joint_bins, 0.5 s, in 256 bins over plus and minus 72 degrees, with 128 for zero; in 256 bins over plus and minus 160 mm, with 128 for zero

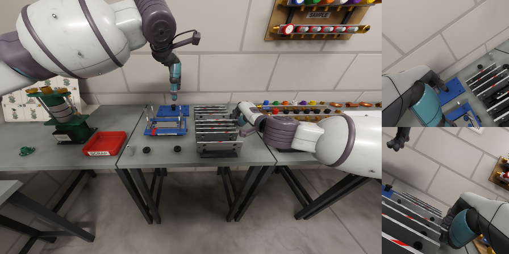R joints 119 68 -94 128 6 -55 92, 782 -232 877, 59 11 -80, 80 0 59, 2, tips 21 45 154, 30 67 155, 6 67 155. L joints 135 37 -78 107 66 -90 67, 783 49 1028, 1 0 -100, -100 1 -1, 84, tips 21 -6 154, 30 -110 155, 6 -111 155. Torso joints 267. Base. Head -1 37. Camera 268 -2 1229, 79 -2 -61, -2 -100 0

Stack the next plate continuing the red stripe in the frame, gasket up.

129 128 129 129 130 128 126 0 130 138 124 127 121 125 128 126 126 128 128 128 128 128 128 128 180 128 128 128 128 128 128 128 128 128 128 128 128 128 128 128
